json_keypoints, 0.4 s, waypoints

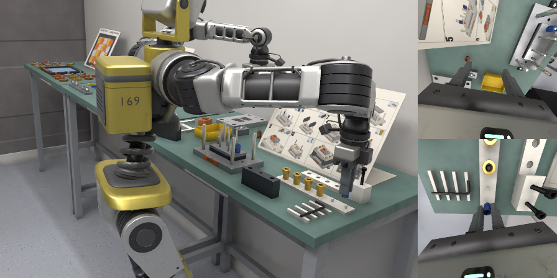R 426 -289 61, 0 0 -100, 88 47 0, 17. L 441 220 176, 0 0 -100, -98 -22 0, 68. Base. Camera -265 -1011 488, 38 87 -32, 92 -38 4
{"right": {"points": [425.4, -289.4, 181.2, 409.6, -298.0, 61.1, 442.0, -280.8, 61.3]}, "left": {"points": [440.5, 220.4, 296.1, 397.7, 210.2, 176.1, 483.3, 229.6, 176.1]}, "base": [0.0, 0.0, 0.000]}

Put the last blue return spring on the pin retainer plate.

{"right": {"points": [378.5, -146.1, 230.9, 366.5, -152.8, 110.8, 391.2, -139.7, 110.9]}, "left": {"points": [440.2, 220.7, 296.0, 397.7, 210.5, 175.9, 483.3, 229.8, 176.1]}}
